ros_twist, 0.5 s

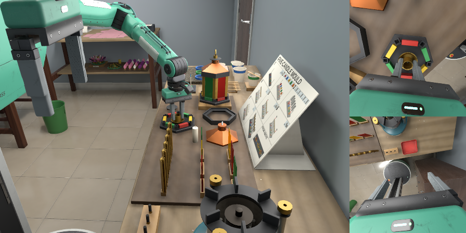R 404 -296 433, 0 0 -100, 0 -100 0, 110. L 513 371 51, 0 -1 -100, -91 -42 0, 27. Base. Camera 594 -659 575, -8 89 -45, 100 7 -3

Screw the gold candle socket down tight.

right_twist: {linear: {x: 0.000, y: 0.000, z: 0.000}, angular: {x: 0.00, y: 0.00, z: 0.00}}
right_gripper: {position: 0.110}
left_twist: {linear: {x: -0.001, y: 0.000, z: 0.000}, angular: {x: 0.01, y: -0.02, z: -2.16}}
left_gripper: {position: 0.000}
cmd_vel: {linear: {x: 0.000, y: 0.000}, angular: {z: 0.000}}
